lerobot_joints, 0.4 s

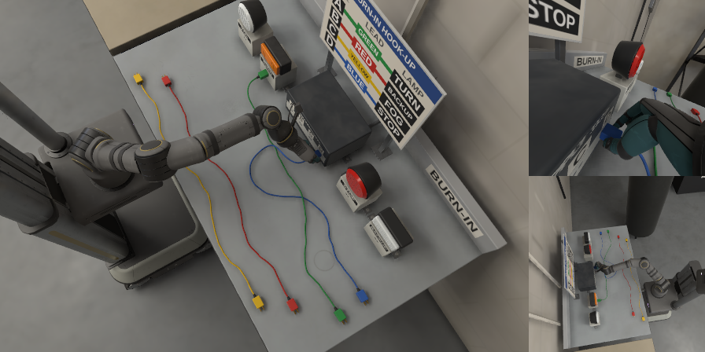R joints 57 57 61 76 81 -60 -59, 618 -290 49, 47 -4 -88, 3 -100 6, 7, tips 13 27 104, 13 55 105, 6 37 53. Torso joints 471. Base. Camera 262 -629 1255, 15 28 -95, 87 -49 0
{"j1.pos": 57.2, "j2.pos": 56.9, "j3.pos": 61.2, "j4.pos": 75.6, "j5.pos": 81.1, "j6.pos": -59.6, "j7.pos": -58.7, "grip.pos": 8, "thumb_x.pos": 13.0, "thumb_y.pos": 26.7, "thumb_z.pos": 103.8, "index_x.pos": 12.7, "index_y.pos": 54.7, "index_z.pos": 105.0, "middle_x.pos": 5.7, "middle_y.pos": 37.5, "middle_z.pos": 52.9, "t1.pos": 471.2, "forward.pos": 0.0, "left.pos": 0.0, "turn_left.pos": 0.0}

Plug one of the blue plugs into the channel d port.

{"j1.pos": 56.9, "j2.pos": 57.1, "j3.pos": 61.1, "j4.pos": 75.0, "j5.pos": 81.2, "j6.pos": -59.7, "j7.pos": -59.1, "grip.pos": 15, "thumb_x.pos": 13.0, "thumb_y.pos": 22.3, "thumb_z.pos": 104.2, "index_x.pos": 12.7, "index_y.pos": 58.2, "index_z.pos": 105.4, "middle_x.pos": 5.7, "middle_y.pos": 37.5, "middle_z.pos": 52.8, "t1.pos": 471.2, "forward.pos": -0.3, "left.pos": 0.0, "turn_left.pos": 0.0}
